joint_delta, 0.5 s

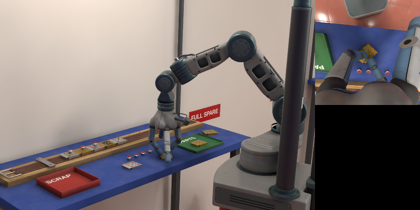R joints 102 -119 33 93 1 54 -17, 434 -45 26, 0 0 -100, 84 54 0, 7, tips 0 -12 157, 124 0 138, 0 13 157, -124 0 138. Torso joints 554. Base. Camera -378 1567 703, 45 -85 -27, -88 -47 2

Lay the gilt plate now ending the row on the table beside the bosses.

R489510488487500526520559t500469498i501500500m500527500r500500500 B500500500
